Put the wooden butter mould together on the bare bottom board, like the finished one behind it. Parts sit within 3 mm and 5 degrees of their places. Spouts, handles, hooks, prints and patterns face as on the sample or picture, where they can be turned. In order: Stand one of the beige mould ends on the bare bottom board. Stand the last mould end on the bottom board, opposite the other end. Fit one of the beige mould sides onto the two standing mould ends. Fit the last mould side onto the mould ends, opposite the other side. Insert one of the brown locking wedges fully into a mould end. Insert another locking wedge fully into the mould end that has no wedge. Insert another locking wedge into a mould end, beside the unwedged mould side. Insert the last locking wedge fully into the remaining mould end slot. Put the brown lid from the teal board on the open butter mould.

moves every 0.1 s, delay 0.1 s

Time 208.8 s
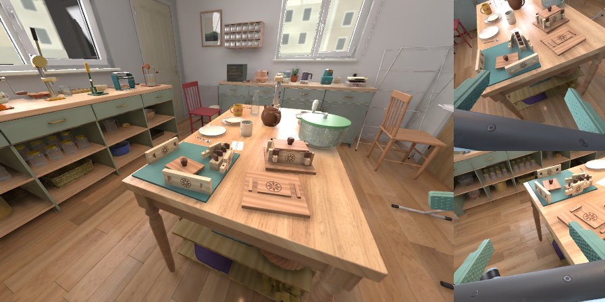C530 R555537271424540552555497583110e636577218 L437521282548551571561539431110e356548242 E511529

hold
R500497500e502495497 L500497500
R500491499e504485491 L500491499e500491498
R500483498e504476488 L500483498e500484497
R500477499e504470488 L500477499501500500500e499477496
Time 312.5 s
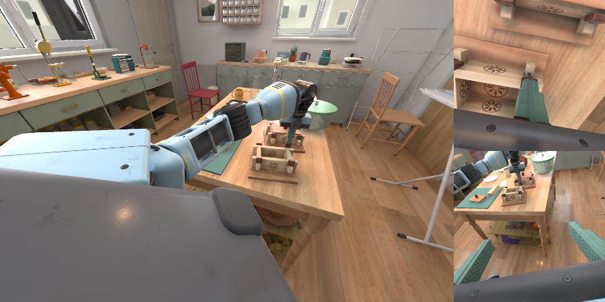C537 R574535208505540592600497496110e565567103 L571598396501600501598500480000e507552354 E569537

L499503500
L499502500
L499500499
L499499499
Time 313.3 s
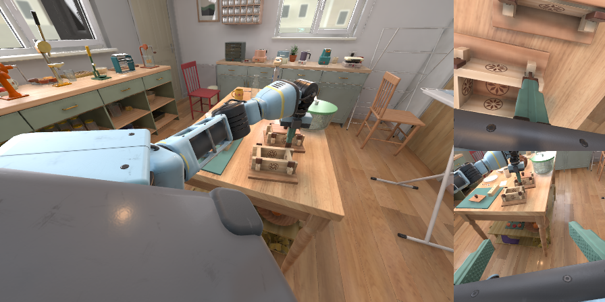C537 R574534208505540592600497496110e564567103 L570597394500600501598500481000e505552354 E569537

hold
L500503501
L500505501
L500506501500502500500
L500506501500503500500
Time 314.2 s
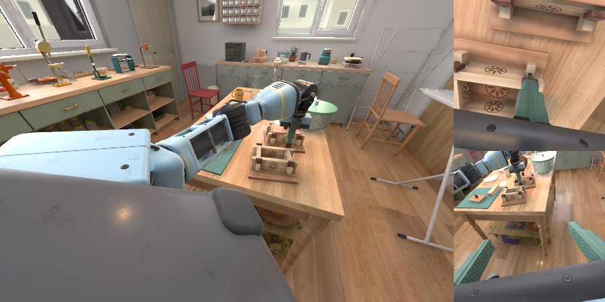C537 R574535208505540592600497496110e565567103 L571598395500600501597500476000e506552354 E569537

L500507500500501501500
hold
L500508500
L500509500500502500500
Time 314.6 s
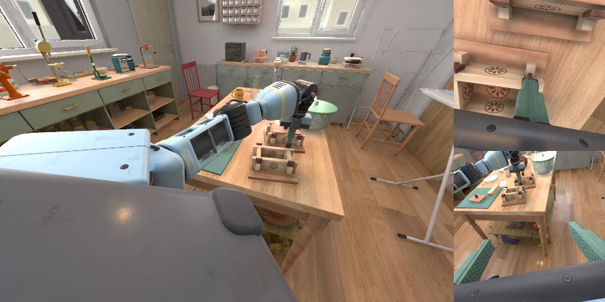C537 R574535208505540592600497496110e565567103 L571598395500600501597500476000e506552354 E569537

L500511500500503500500
L500512500499503501500
L500513501499503501500
hold
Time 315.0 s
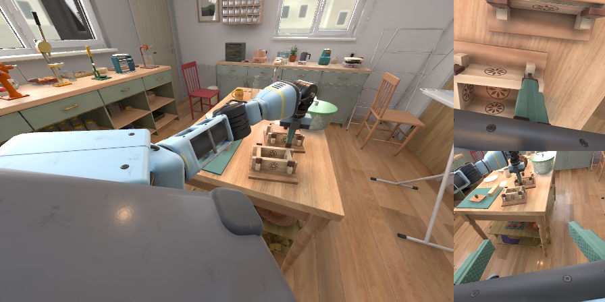C537 R574535208505540592600497496110e565567103 L571598396501600501596500473000e507552354 E569537

hold
L499517500
L500522500500500501500
L500526501
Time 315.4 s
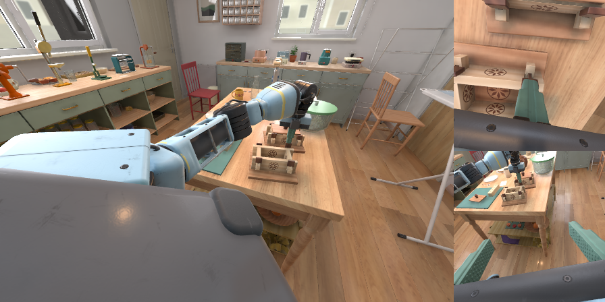C537 R574535208505540592600497496110e565567104 L571598396501600501596499472000e507552354 E569537

L500529501
L500530500
hold
hold
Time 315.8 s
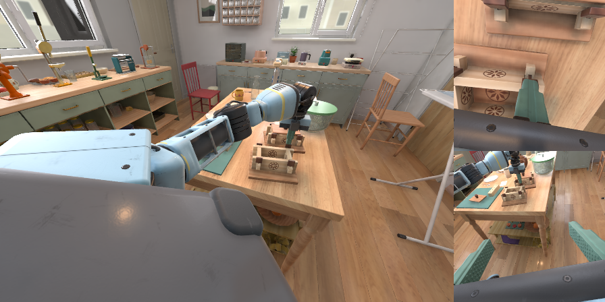C537 R574535208505540592600497496110e565567104 L571600396501600502596499472000e507553354 E569537

hold
L500526500
L500529500
L500529500
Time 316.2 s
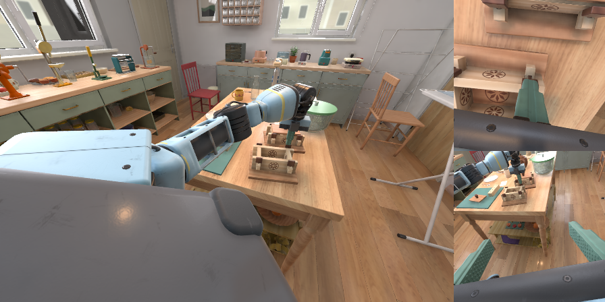C537 R574535208505540592600497496110e565567104 L571601396501600501596499472000e507553354 E569537

hold
hold
hold
L500525500
L500527500
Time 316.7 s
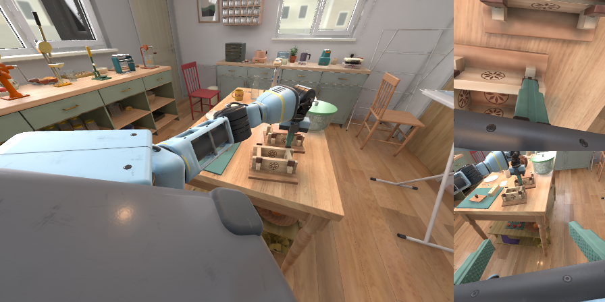C537 R574535208505540592600497496110e565567104 L571602396501600501596499472000e507554354 E569537

L499527500
hold
hold
L500520500
L500516500
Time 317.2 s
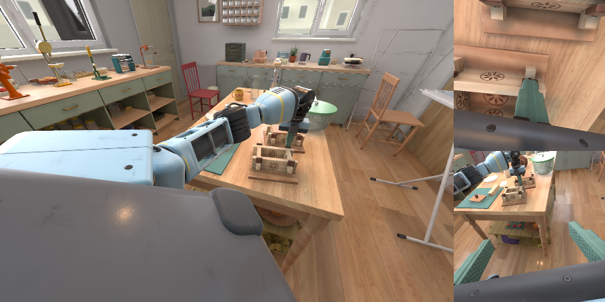C537 R574535208505540592600497496110e565567104 L571603396501600501596499472000e507554354 E569537

L500511500
L499507500
L500505500
L500503500
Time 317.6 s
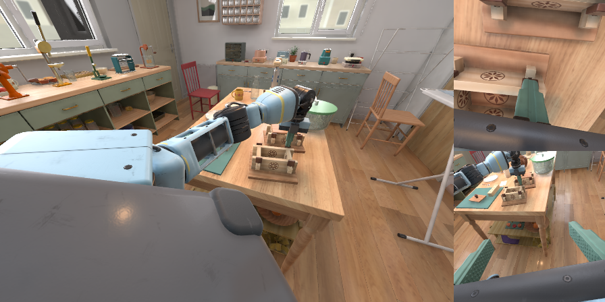C537 R574534208505540592600497496110e565567103 L571603396500600501596500472000e506554354 E569537

L500502499
L499501499
L499500500
L499499500
